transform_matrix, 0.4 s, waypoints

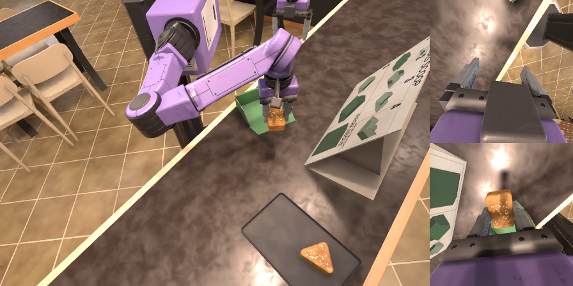R 393 -395 119, 0 -1 -100, -98 -17 0, 48. L 424 -41 171, 0 0 -100, -96 27 0, 94. Base. Camera 390 -897 647, -23 58 -78, 97 19 -15
right matrix: 0.173 -0.985 0.002 0.393 -0.985 -0.173 -0.012 -0.395 0.013 0.000 -1.000 0.119; gripper: 0.048
left matrix: -0.267 -0.964 -0.001 0.424 -0.964 0.267 0.002 -0.041 -0.002 0.002 -1.000 0.171; gripper: 0.094
base: 0.000 0.000 0.000

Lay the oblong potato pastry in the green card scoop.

right matrix: 0.509 -0.861 0.000 0.383 -0.861 -0.509 -0.004 -0.261 0.003 0.002 -1.000 0.096; gripper: 0.044
left matrix: -0.267 -0.964 -0.001 0.424 -0.964 0.267 0.001 -0.041 -0.001 0.001 -1.000 0.171
